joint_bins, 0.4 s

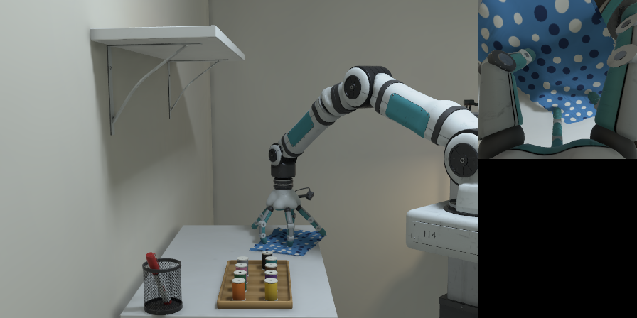R joints 100 60 65 0 56 -124, -57 -672 965, 0 0 -100, 92 40 0, 119, tips 0 -66 147, 113 -37 129, 41 56 146, -40 54 146, -113 -37 129. Torso joints 801. Camera 1167 538 1410, -65 -75 -12, -75 66 -2

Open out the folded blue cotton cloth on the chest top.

124 131 123 129 131 185 187 128 128 128 128 128 128 127 126 128 128 128 128 128 128 128 128
